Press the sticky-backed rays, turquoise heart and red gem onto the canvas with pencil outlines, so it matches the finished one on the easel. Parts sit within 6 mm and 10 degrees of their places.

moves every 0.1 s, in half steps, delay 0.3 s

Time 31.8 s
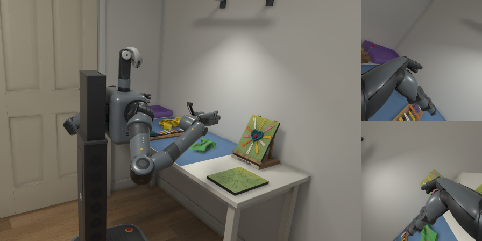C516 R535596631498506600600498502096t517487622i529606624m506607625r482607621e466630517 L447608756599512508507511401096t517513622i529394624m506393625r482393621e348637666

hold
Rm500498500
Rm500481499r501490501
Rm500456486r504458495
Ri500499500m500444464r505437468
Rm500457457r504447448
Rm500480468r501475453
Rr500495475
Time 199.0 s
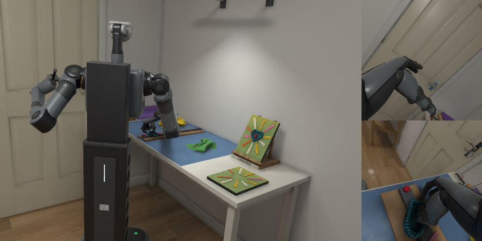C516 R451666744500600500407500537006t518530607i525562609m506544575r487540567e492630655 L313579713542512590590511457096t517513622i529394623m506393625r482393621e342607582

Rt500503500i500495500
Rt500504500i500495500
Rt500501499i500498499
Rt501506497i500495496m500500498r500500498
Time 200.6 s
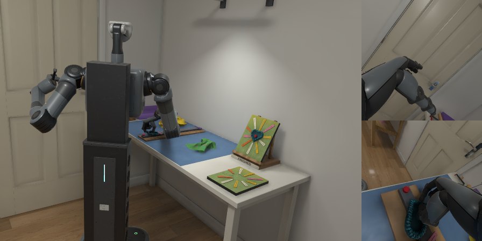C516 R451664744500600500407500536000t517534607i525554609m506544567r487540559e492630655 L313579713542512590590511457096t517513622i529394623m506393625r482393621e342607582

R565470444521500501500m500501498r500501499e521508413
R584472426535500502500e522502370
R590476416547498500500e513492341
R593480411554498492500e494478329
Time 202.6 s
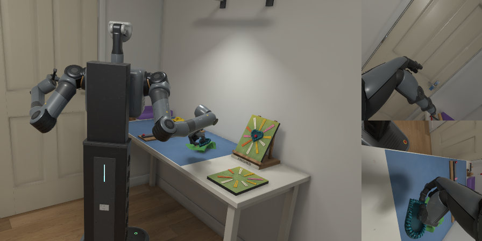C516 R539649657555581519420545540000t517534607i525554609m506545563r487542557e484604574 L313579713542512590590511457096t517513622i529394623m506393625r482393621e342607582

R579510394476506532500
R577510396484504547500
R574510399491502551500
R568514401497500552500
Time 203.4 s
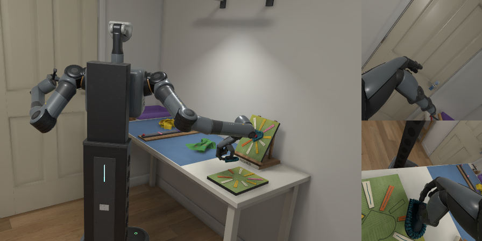C516 R570655612511599498407511534000t517534607i525554609m506545563r487542557e512591579 L313579713542512590590511457096t517513622i529394623m506393625r482393621e342607582

R518524461
R508520480t503512495i499487491r500501500
R503514493
hold
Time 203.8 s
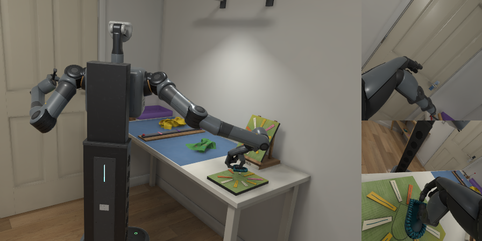C516 R576660600500600500406500535000t517534607i525554609m506545563r487542557e521589586 L313579713542512590590511457096t517513622i529394623m506393625r482393621e342607582

hold
hold
R498518500
R496534501500502500500
R497532503
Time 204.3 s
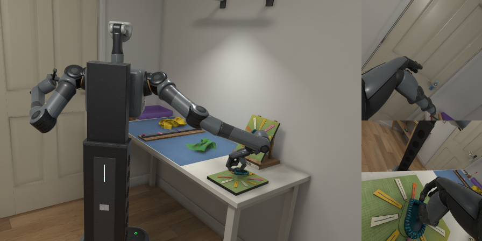C516 R577661599500600500406500535000t517534607i525554609m506545563r486543557e521590587 L313579713542512590590511457096t517513622i529394623m506393625r482393621e342607582

R500522502
R500514500
R500508500t502509496i499490493
Rt501503499i500496498
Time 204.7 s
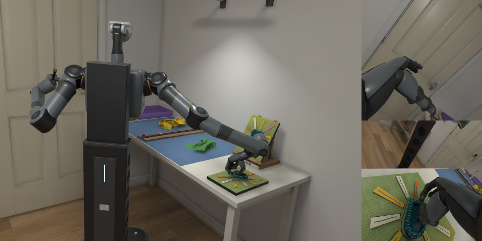C516 R576667599500600500407500535000t517534607i525554609m506545563r486543557e522592589 L313579713542512590590511457096t517513622i529394623m506393625r482393621e342607582

Rt500499500i500501500
hold
Rt500498500i500503500
Rt500498500i500503500
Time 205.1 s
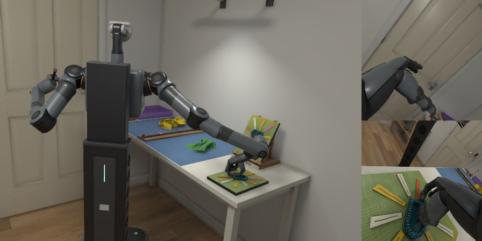C516 R576669599500600500407500536000t517533608i525554609m506545563r486543557e522593589 L313579713542512590590511457096t517513622i529394623m506393625r482393621e342607582

Rt500496500i500505500
hold
Rt500499500i500504501
Rt500502500
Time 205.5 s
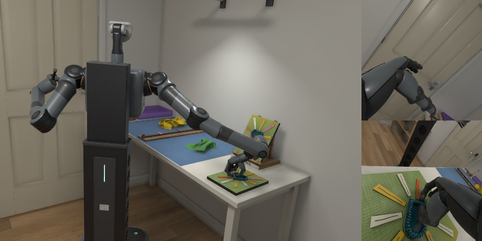C516 R576669599500600500407500535004t517531608i525556609m506545563r486543557e522593589 L313579713542512590590511457096t517513622i529394623m506393625r482393621e342607582

R500498500i500502501
R500490500e496504499
R500482500
R498486500i500501500m500499505r500498504
Rm500498507r500498506
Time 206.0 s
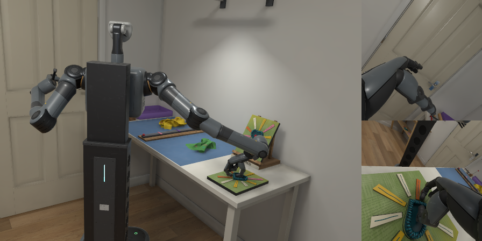C516 R576668599500600500406500535006t517530608i525561610m506545563r486543557e521593589 L313579713542512590590511457096t517513622i529394623m506393625r482393621e342607582

Ri500500499m500499509r500498507
Rr500499506
Rt501501500m500501504
Rm500501503
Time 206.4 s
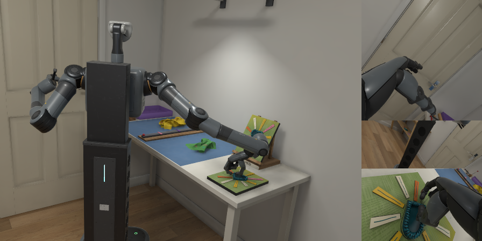C516 R576666599500600500407500535006t517531608i525562610m506543569r487541561e521593588 L313579713542512590590511457096t517513622i529394623m506393625r482393621e342607582

R501494504500498500500t500496500i500505500r500500501
R501486512500494500500m500500501r500500501
R499478531500488498500t500496500
R498474556499478494500
